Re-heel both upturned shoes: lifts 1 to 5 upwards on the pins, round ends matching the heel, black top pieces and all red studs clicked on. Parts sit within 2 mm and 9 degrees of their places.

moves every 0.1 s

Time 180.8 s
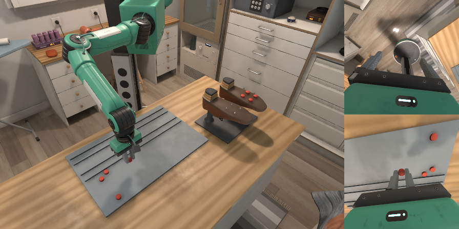C542 R458680391499600499427499431019e406597457 L559609638500600500488500401110e547572724

R547487526e497493503
R547487526e498496502
R548488526e503496499
R548488526e505496498
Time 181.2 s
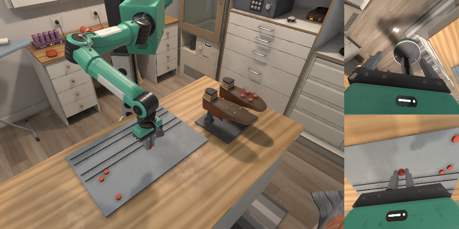C542 R478674402499600500427499431019e410596455 L559609638500600500488500401110e547572724

R548487526e508499496
R548487526e509503495
R547487526
R547487526
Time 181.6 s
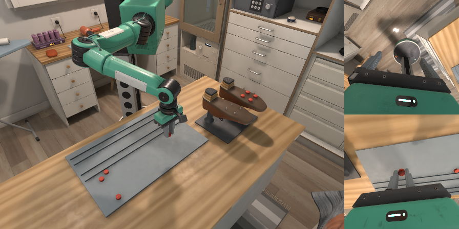C542 R497668413499600500427499431019e418598451 L559609638500600500488500401110e547572724

R548487526
R548487526
R548487526
R547487526
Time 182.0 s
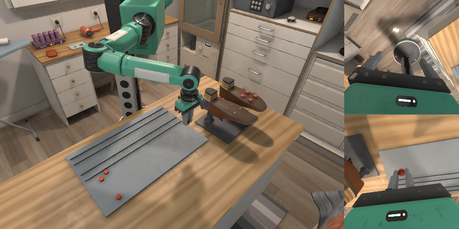C542 R517662425499600500427499431019e430602446 L559609638500600500488500401110e547572724

R548488527
R548488527
R549489527
R549491526
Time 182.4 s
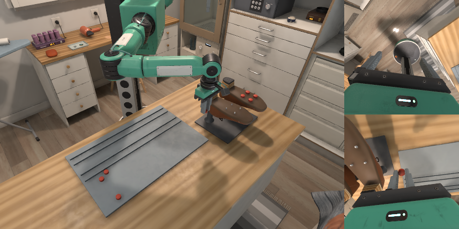C542 R537656436499600500427499432019e447608442 L559609638500600500488500401110e547572724

R549493527
R548495526
R547498526501500499500e543508502
R544501523
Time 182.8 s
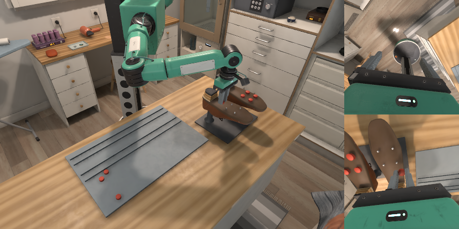C542 R557653448499600500427500432019e467615442 L559609638500600500488500401110e547571724

R533502517
R522504512500500500500
R512505505
R505506500
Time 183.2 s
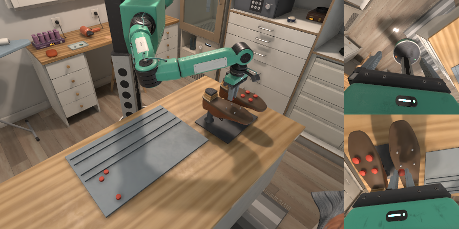C542 R567654453500600500427500432019e477616443 L559609638500600500488500401110e547571724

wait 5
R501502499
hold
hold
hold
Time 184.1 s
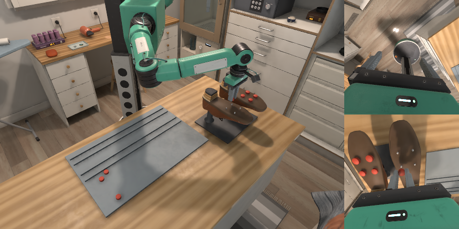C542 R567654453500600500427500432019e478617443 L559609638500600500488500401110e547571724

R503507498
R505512497500500501500
R505514497
R503513497
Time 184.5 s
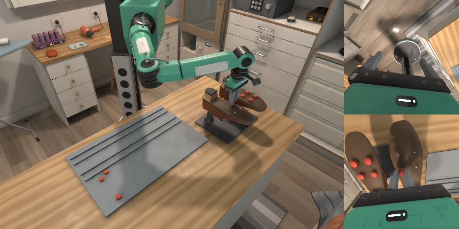C542 R568658453499600500427499432019e479618444 L559609638500600500488500401110e547571724

R502511498
R501509498
R501511499
R501514499
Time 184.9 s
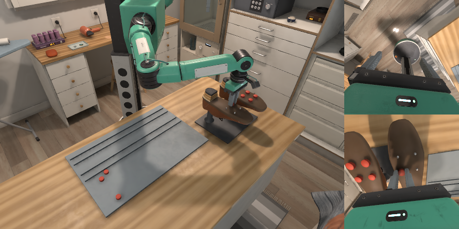C542 R568661453499600500427500432019e478618444 L559609638500600500488500401110e547571724

R502515499
R502518499
R502519499
hold
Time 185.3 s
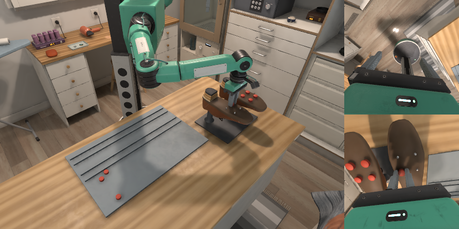C542 R568662453500600500427500432019e478618444 L559609639500600499488499401110e547571724

hold
hold
R501510499
R501504499
R502501499
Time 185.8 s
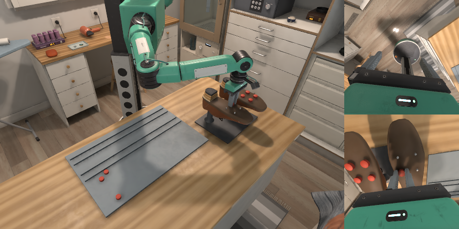C542 R568662453499600500427499432019e478619444 L559609638500600500488500401110e547572724

R502500499
R502499499
hold
hold
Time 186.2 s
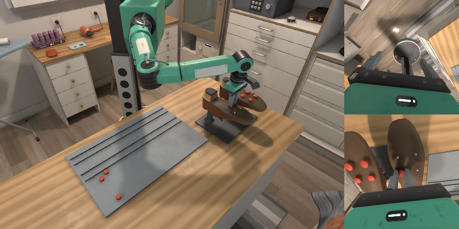C542 R568662453499600501427500431019e478619444 L559609638500600500488500401110e547572724

R502499499500500500510
hold
hold
hold
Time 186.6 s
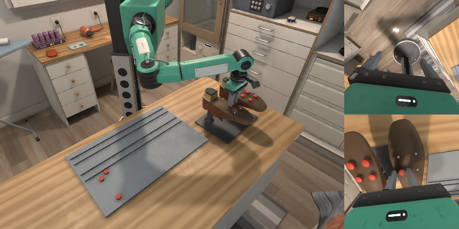C542 R568661453499600500427500431029e478618444 L559609639500600500488500401110e547571724

R501498498
R500490498
R493484492500500500505
R480484482
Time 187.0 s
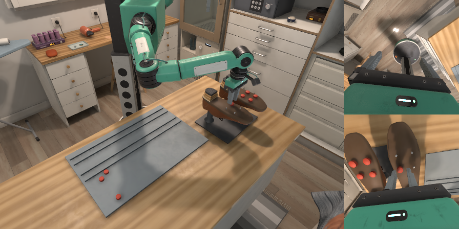C542 R566656451499600500427499432034e477617444 L559609638500600500488500401110e547571724

R468489472
R461497466
R458504464
R459508464
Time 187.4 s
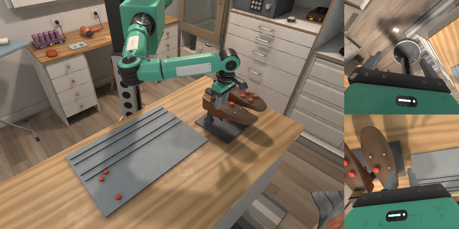C542 R549654438499600500427500432034e462613442 L559609638500600500488500401110e547571724

R460510465
R460512464
R460513465
R459513465
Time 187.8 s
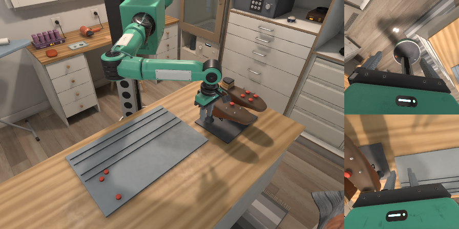C542 R532658424499600500427500432034e445608442 L559609638500600500488500401110e547572724

R459514465e460486507
R459515464
R460515464
R460514465
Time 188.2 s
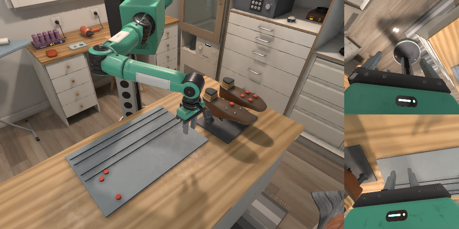C542 R514663410499600500427500432034e433603445 L559609638500600500488500401110e547572724

R461514465
R459514465
R459515464e475492509
R460514465e478494508
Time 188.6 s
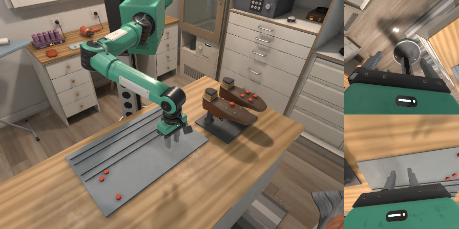C542 R496668396499600501427500431034e426600448 L559609638500600500488500401110e547572724

R460514464e478495509
R460514464
R460515465
R460515465
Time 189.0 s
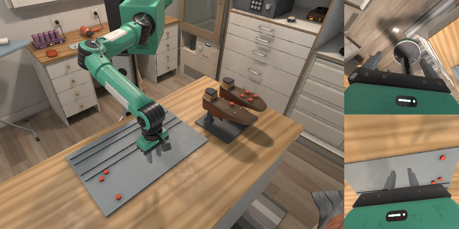C542 R479673382499600501427499431034e423600449 L559609638500600500488500401110e547572724

R459515464
R460515464
R459516464
R460517464
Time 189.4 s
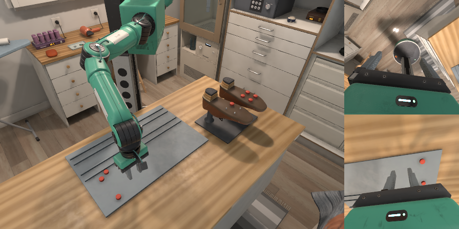C542 R461679368499600501427500431034e426602447 L559609638500600500488500401110e547572724

R463520466
R466525469
R474528475
R486526484499500500500
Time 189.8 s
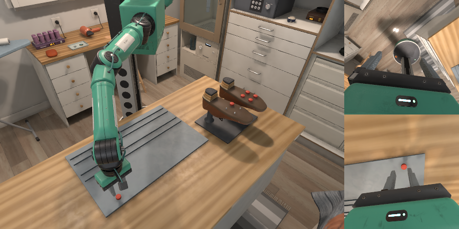C542 R448687358499600500427499431034e436608444 L559609638500600500488500401110e547572724

R495520492
R498512496
hold
hold
hold
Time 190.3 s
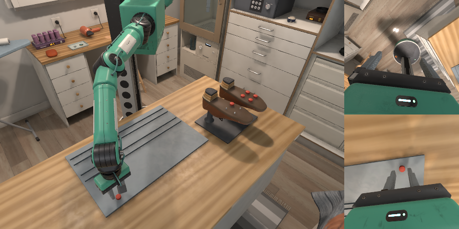C542 R448690358499600499427499431034e439610444 L559609638500600500488500401110e547572724

R499512495
R498518495
R499520495
R500518494
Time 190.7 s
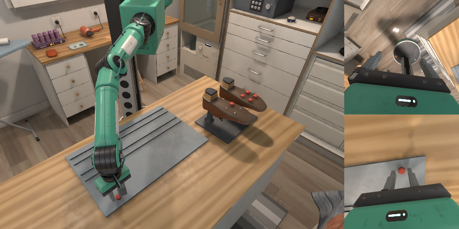C542 R447694358499600499427499431034e441611443 L559609638500600500488500401110e547572724

hold
hold
R499505494
R499506494500500501476
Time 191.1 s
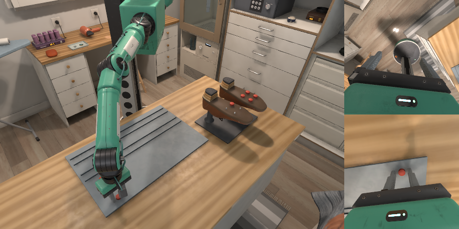C542 R447695358499600499427499431034e443612443 L559609638500600500488500401110e547572724

hold
hold
hold
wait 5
R499506494
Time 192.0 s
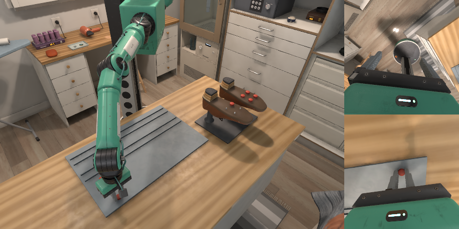C542 R447696357498600499427498431019e443612443 L559609638500600500488500401110e547572724

hold
hold
R500497496501500500500
R504488500502501500500
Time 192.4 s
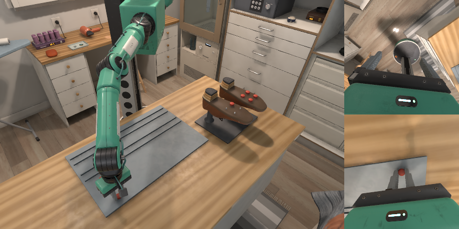C542 R447694358498600499427498431019e442612443 L559609638500600500488500401110e547572724

R515479510e453482510
R528476521501500499500
R538476527
R542481531
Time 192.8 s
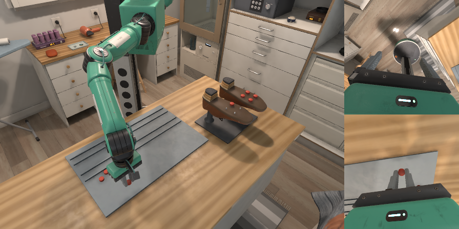C542 R460683368499600500427499431019e428605446 L559609639500600500488500401110e547572724

R545486533
R545489533
R544489534501500500500e482492507
R544489534
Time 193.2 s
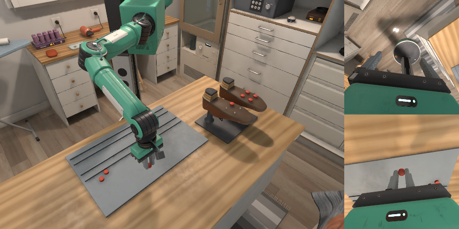C542 R478677382499600500427499431019e424601448 L559609638500600500488500401110e547572724

R545489534
R544490534
R545489534
R544489533
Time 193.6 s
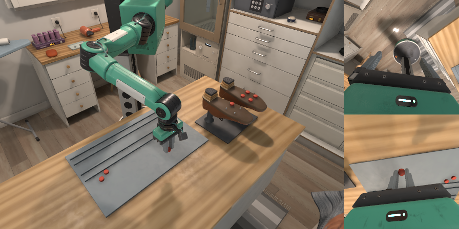C542 R497672396499600500427499432019e425601448 L559609638500600500488500401110e547572724

R544489534
R544489534
R544489534
R545489534
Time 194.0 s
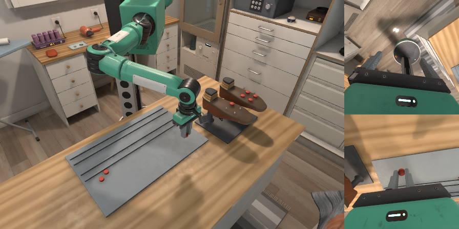C542 R515666411499600500427500431019e432602446 L559609638500600500488500401110e547572724

R546488534
R545488534
R544488533
R544489534
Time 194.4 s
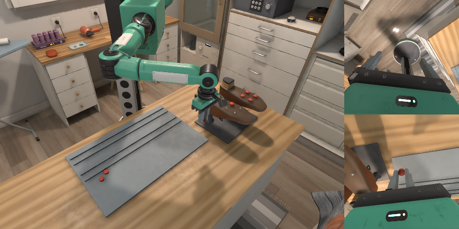C542 R533660426499600500427500432019e443607443 L559609638500600500488500401110e547572724

R545489534
R545489534
R543489532
R539490530e534505500
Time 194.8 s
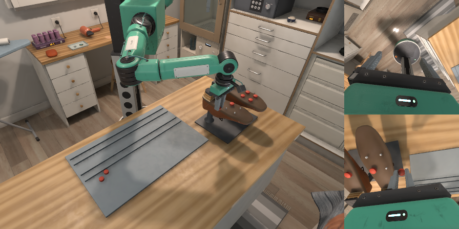C542 R551655440499600501427500431019e460613442 L559609638500600500488500401110e547572724

R530494522
R521497515
R511503506
R504505501
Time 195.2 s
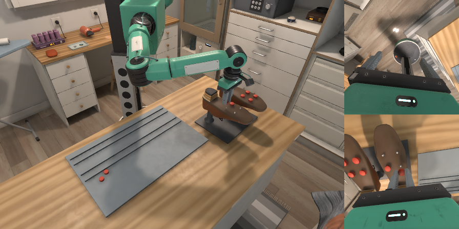C542 R559654446499600500427500432019e469614442 L559609638500600500488500401110e547571724

R501506499
hold
hold
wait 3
R502501498
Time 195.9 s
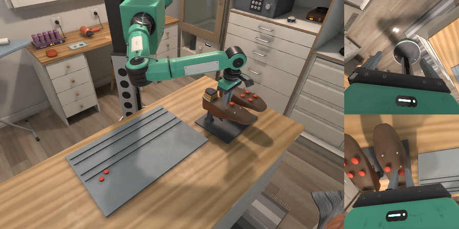C542 R559654446499600501427500431019e469614442 L559609638500600500488500401110e547571724

hold
R502502499
hold
hold
R503507497500500501500
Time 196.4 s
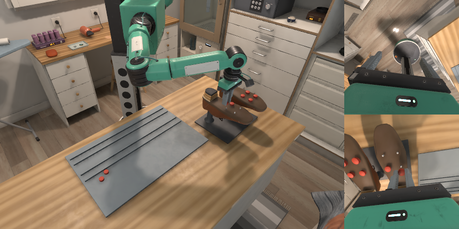C542 R559654446499600501427500431019e469614442 L559609638500600500488500401110e547571724

R505513496499500501500
R505515497
R503513497
R501510498
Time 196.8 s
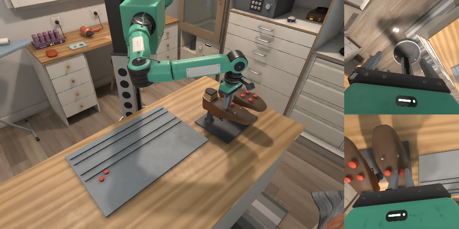C542 R560659445498600500427499431019e470615442 L559609638500600500488500401110e547571724

R501509498
R501511499
R502514499
R502516499
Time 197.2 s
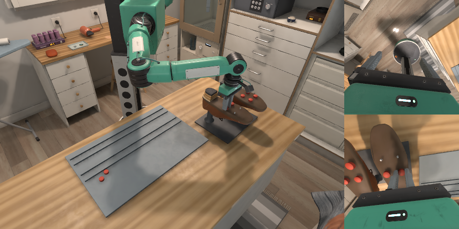C542 R560661445499600499427499432019e470616442 L559609639500600499488499401110e547571724

R502520498
R502520498
hold
hold
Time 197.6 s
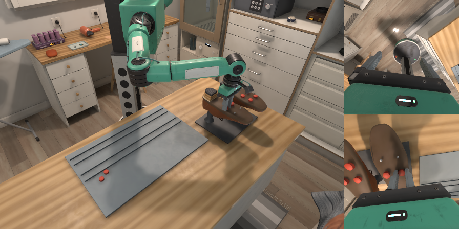C542 R560662445500600499427499432019e470616442 L559609639500600499488499401110e547571724

hold
R501510499
R501504499
R501501499
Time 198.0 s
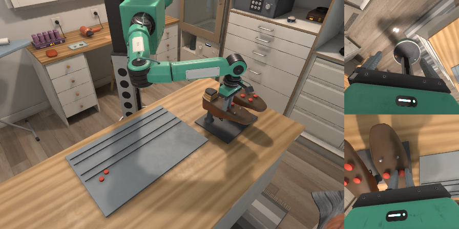C542 R560662445499600500427499431019e470616442 L559609638500600500488500401110e547571724

R501500499
R501499499
hold
hold
R501499499500500501510
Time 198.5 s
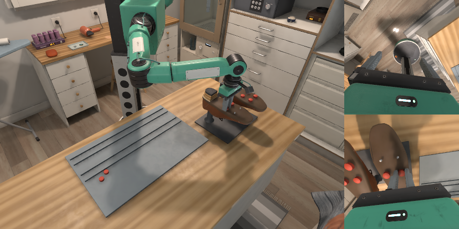C542 R560662445499600500427499431019e470616442 L559609638500600500488500401110e547571724

hold
hold
hold
R502502498
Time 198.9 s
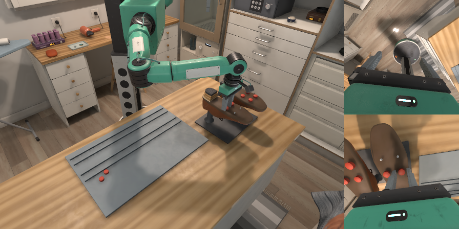C542 R560661445498600499427498431029e470616442 L559609639500600500488500401110e547571724

R501494498
R497485496500500500505
R482482489500501500500
R467486481500502500500
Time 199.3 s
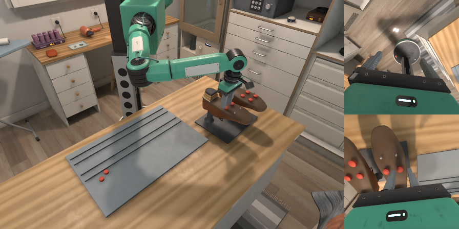C542 R557655443498600499427498432034e467614442 L559609638500600500488500401110e547571724

R456495475500503500500
R452503472501503500500
R451508472501502500500
R451510472500502500500e445485505
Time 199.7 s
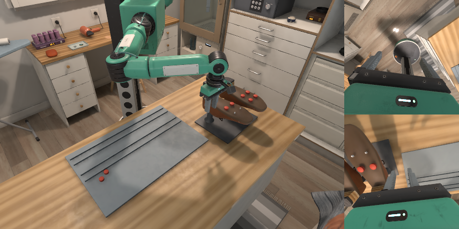C542 R537654433499600500424499435034e448608442 L559609638500600500488500401110e547571724

R452512472500503500500e448485509
R453514472501503500500e451485511
R452515472500503501500e453484513
R452515473500503500500
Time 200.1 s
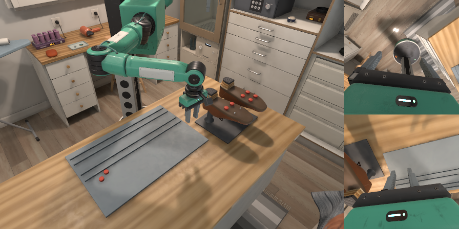C542 R516659423499600500422499438034e430603446 L559609638500600500488500401110e547572724

R452515473500503500500
R452515472500503500500
R452515472e461490518
R452515472500502500500
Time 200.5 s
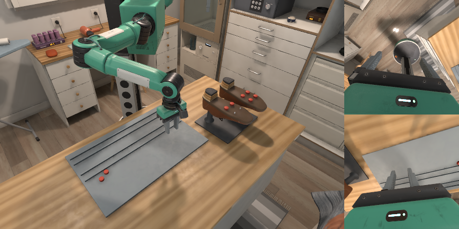C542 R495664412499600500419499441034e416598452 L559609638500600500488500401110e547572724

R453515472500503500500
R453515473500503501500
R452515472500503501500e472495517
R452515472500503500500e474498516
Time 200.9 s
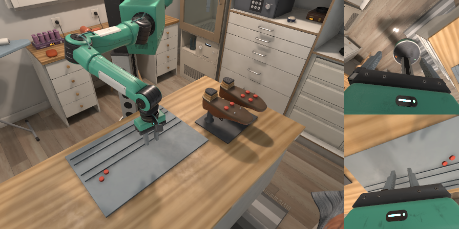C542 R475670401498600500417499444034e408596456 L559609638500600500488500401110e547572724

R451516472500503500500e475498516
R451516472500503500500e478499514
R453515473500503500500
R452516472500503500500
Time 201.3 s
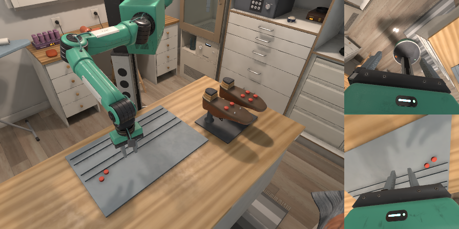C542 R454675391499600500415499448034e403598459 L559609638500600500488500401110e547571724

R452517473500503500500
R453519473500503500500e488508507
R457522475
R462525478500502501500
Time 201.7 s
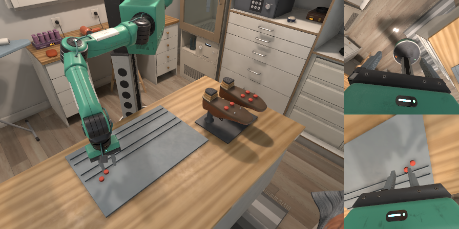C542 R434682380499600500413500451034e402602459 L559609638500600500488500401110e547572724

R476524485
R490522492
R498514497
R500507498
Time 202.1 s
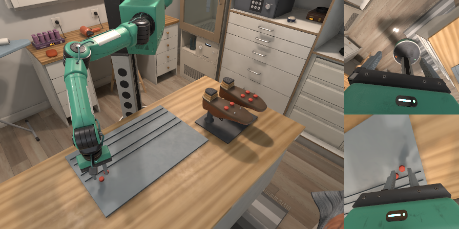C542 R427690377499600500412499452034e404606458 L559609638500600500488500401110e547572724

R500503498500501500500
hold
hold
R501509498
